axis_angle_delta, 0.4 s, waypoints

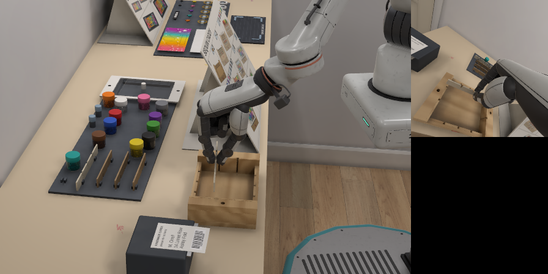R 591 285 101, 9 -3 -100, 94 -32 9, 0, tips 22 57 176, 25 75 178, 9 64 89, -15 61 79, -31 59 72. Base. Camera 801 1549 859, -13 -86 -49, -99 13 2

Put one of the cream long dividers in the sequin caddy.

position: -0.1 -0.1 -0.4; rotation: -0.88 0.00 -0.47 0.6; thumb: 0.1 1.3 -0.5; index: 0.2 -1.4 -0.5; middle: 0.0 0.0 0.0; ring: 0.0 0.1 0.0; little: 0.1 -0.1 0.1
base: 0.0 0.0 0.0
